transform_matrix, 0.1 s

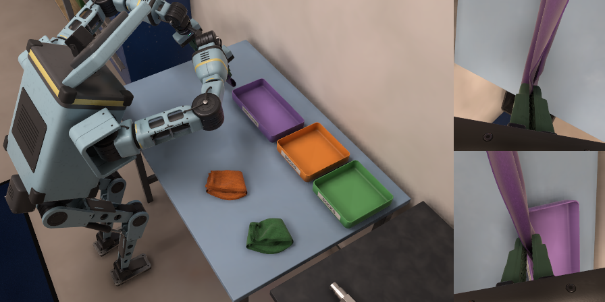R 632 -111 974, 38 0 -92, 92 0 38, 10. L 633 117 970, 37 0 -93, -93 -1 -37, 3. Base. Camera -148 -1304 2167, 35 55 -76, 82 -57 -3
right matrix: -0.001 0.924 0.383 0.632 1.000 0.000 0.003 -0.111 0.002 0.383 -0.924 0.974; gripper: 0.010
left matrix: 0.007 -0.928 0.372 0.633 -1.000 -0.007 0.003 0.117 -0.001 -0.372 -0.928 0.970; gripper: 0.003
base: 0.000 0.000 0.000

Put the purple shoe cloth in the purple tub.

right matrix: -0.001 0.924 0.383 0.632 1.000 0.000 0.002 -0.112 0.002 0.383 -0.924 0.973; gripper: 0.005
left matrix: 0.009 -0.928 0.373 0.632 -1.000 -0.007 0.006 0.118 -0.003 -0.373 -0.928 0.970; gripper: 0.000
base: 0.000 -0.006 -0.002
